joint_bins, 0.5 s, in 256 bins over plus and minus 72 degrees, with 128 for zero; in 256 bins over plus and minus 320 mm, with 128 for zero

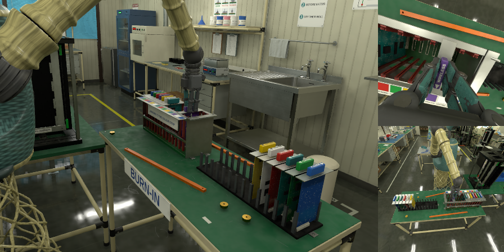R joints 135 7 14 95 -22 -43 31, 796 -163 203, 0 0 -100, -18 -98 0, 17. Torso joints 670. Base. Camera -84 -1080 538, 65 69 -32, 73 -68 4

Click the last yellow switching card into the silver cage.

137 132 127 129 129 120 124 40 128 128 128 128
